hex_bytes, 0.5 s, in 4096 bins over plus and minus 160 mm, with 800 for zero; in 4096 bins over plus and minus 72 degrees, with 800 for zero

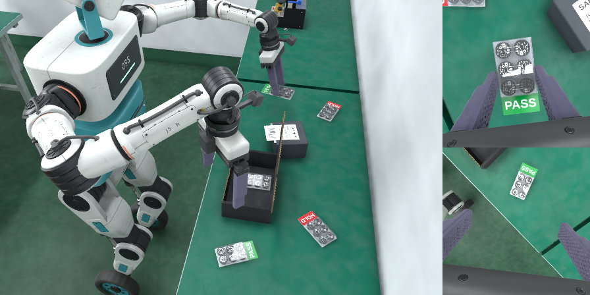R 1 668 543, 0 100 0, 49 0 -87, 128. L 213 867 1157, 25 96 -10, -41 1 -91, 55. Base. Camera 1004, 0 72 70, 100 0 0

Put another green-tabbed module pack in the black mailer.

8008008008008008000006B0E2F67D82E7F977BA63800800800
